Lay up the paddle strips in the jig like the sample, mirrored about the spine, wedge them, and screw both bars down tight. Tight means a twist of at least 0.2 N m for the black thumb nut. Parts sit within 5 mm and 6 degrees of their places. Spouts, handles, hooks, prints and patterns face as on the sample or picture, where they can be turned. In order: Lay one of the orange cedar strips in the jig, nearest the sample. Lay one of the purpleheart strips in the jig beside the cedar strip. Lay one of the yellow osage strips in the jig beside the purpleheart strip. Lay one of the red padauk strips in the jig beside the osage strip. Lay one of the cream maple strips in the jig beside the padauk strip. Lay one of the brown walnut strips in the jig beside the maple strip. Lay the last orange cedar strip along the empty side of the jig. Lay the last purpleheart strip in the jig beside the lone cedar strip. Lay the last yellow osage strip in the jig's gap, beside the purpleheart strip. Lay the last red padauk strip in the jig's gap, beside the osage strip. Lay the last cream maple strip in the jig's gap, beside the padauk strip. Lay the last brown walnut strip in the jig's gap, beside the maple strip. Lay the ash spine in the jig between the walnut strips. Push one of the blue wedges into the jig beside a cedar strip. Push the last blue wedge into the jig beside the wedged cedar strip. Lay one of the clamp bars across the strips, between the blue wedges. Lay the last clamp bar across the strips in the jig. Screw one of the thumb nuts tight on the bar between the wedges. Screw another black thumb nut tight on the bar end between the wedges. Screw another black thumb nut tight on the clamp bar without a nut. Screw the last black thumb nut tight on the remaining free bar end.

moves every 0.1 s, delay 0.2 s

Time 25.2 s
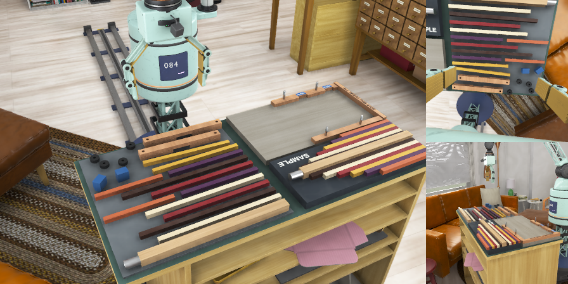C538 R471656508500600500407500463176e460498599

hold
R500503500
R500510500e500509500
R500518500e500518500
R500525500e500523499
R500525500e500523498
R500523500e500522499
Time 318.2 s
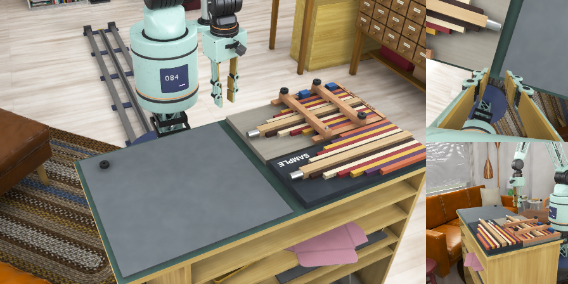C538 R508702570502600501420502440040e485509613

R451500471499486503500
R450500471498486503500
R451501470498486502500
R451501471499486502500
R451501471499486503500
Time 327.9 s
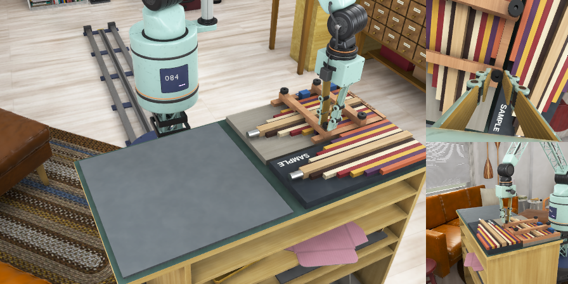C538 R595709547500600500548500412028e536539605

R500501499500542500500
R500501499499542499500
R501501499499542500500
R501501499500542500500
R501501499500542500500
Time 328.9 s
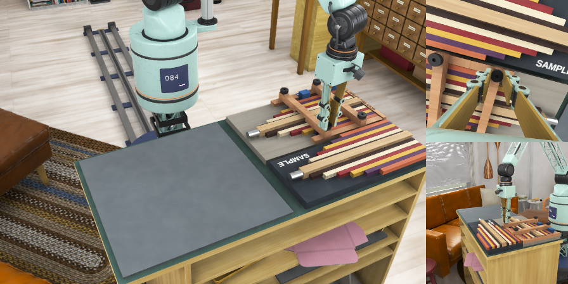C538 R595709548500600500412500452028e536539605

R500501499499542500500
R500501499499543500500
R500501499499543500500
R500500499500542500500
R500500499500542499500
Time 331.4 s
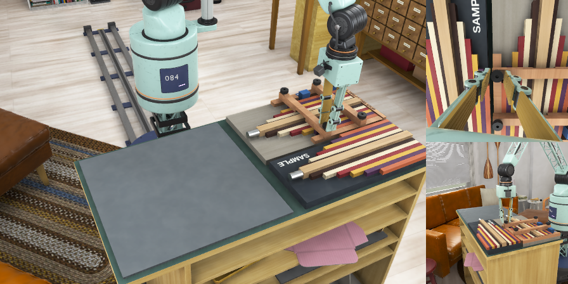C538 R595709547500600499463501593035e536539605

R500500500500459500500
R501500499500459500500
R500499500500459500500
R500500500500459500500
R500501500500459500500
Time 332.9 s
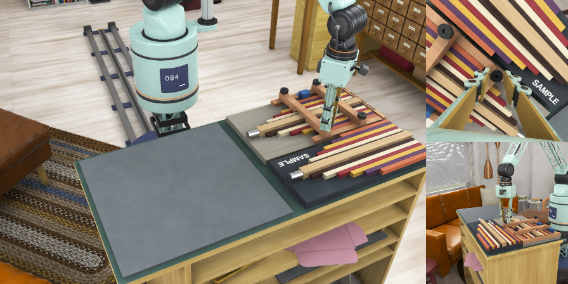C538 R595709547500600500458500409035e536539605

R500500500500459500500
R500500500500459500500
R500500500500459500500
R500500500500459500500
R500500500500459500500
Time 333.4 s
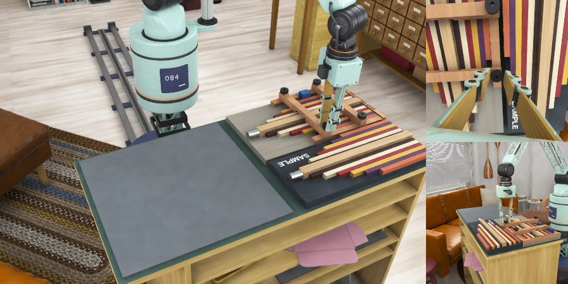C538 R595709547500600500533500406035e536539605

R500500500500459500500
R500500500500459500500
R500500500500459500500
R500500500500459500500
R500500500500459501500
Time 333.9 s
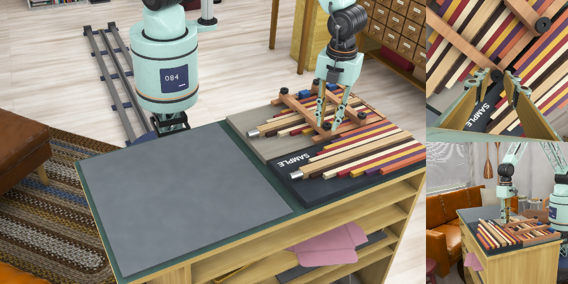C538 R595709547500600500590500456035e536539605

R500500500500459501500
R500500500500459500500
R500500500500460500483
R500500500500471500500
R500500500500487500500
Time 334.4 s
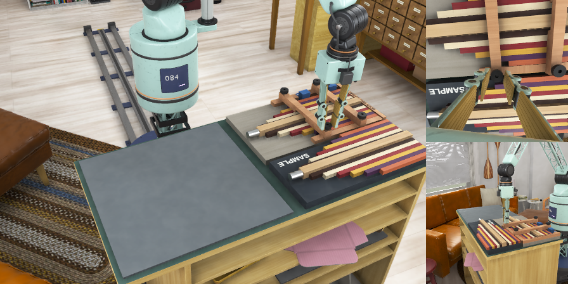C538 R595709547500600499595501531035e536539605

R499500500500497500500
R500500500
hold
hold
hold
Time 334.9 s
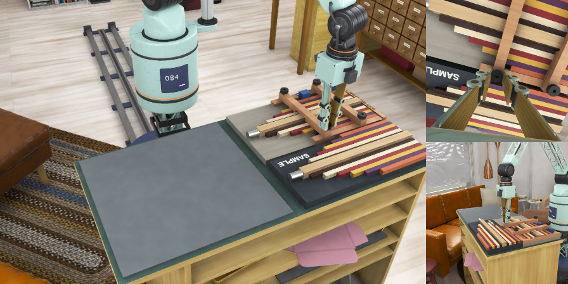C538 R595709547500600499583501555028e536539605

hold
R500500500500517500500
R500500500500534500500
R500500500500541500500
R500500500500542500500
R500500500500542499500
R500500500500541499500
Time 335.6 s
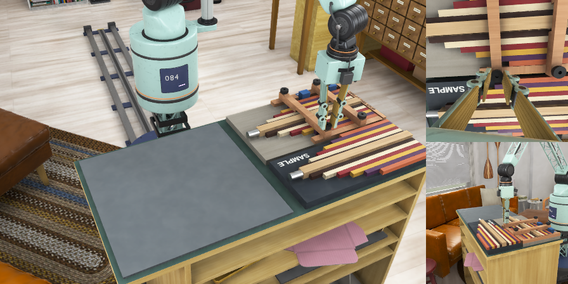C538 R595709547499600500598501518028e536540605

R500500500500541500500
R500500500500542500500
R500500500500542499500
R500500500500541499500
R501500500500542500500
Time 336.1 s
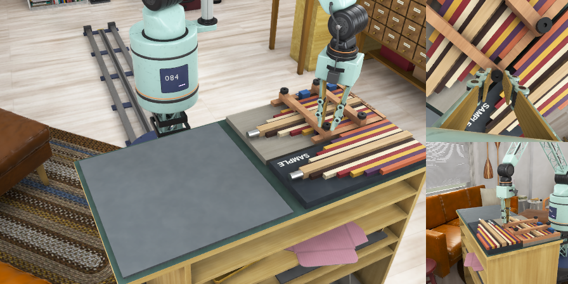C538 R595709547499600500582500443028e536540605

R501500500499542500500
R501500500499542500500
R501500500500541499500
R501500500500541499500
R501500499499541499500
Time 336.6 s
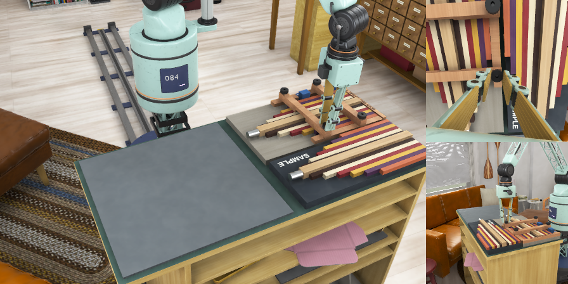C538 R595709547499600500518500402028e537540605

R501500499499542500500
R501500499499542499500
R501500499499541499500
R501500499499542500500
R501500499500542500500
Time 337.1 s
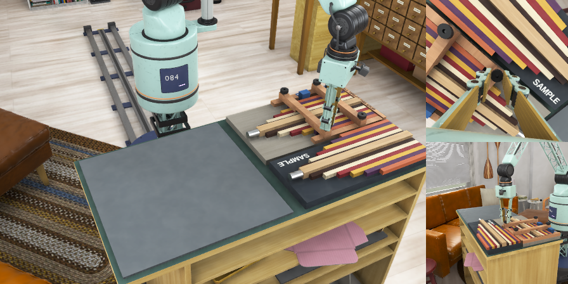C538 R595709547499600500444500417028e536540604

R501500499500542500500
R500500499499541500500
R500500499499541500500
R500500499499542500500
R500500499499542500500
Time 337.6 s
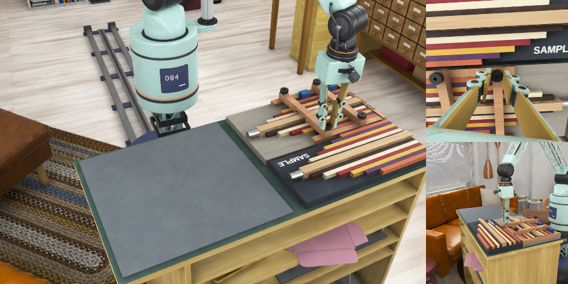C538 R595709548500600500402500481028e536540604

R500500499499542500500
R500500499500542500500
R500500499500541500500
R500500499500541500500
R500500499499542500500
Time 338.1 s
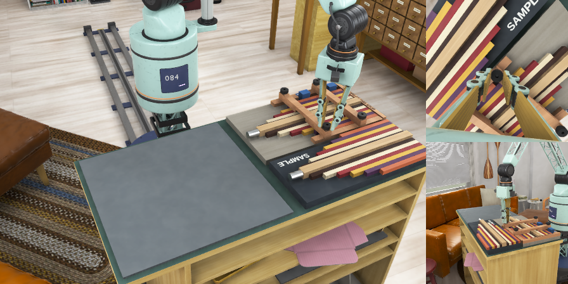C538 R595709548500600500417500556028e536540605

R500500499499542500500
R500500499499542500500
R500500499499541500500
R499500499499541499500
R499500499499541499500
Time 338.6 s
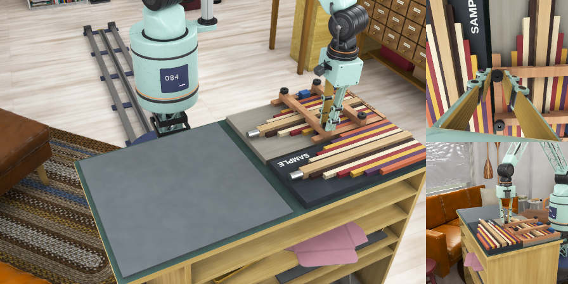C538 R595709547499600500481500598028e537540605

R500500499499542500500
R500500500500532501510
R500500500500514500507
R500500500499493500500
R500500500499474500500
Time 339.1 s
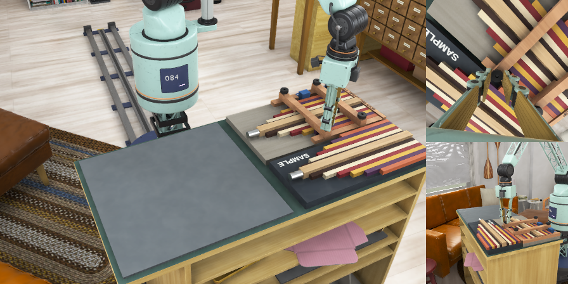C538 R595709547500600500551500586028e536540604

R500500500500462500500
R499500500500458500500
R500500500500458500500
R500500500500459500500
R500500500500459500500
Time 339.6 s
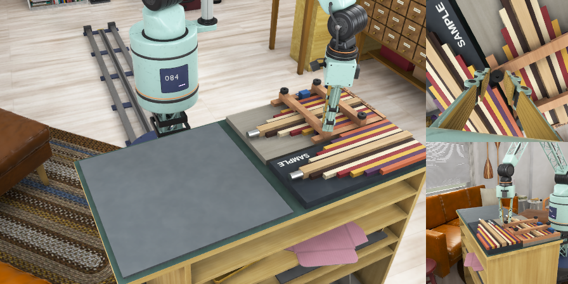C538 R595709547500600499507501600035e536540605

R500500500500459500500
R500500500500459501500
R500500500500459501500
R500500500500459500500
R500500500500459500500
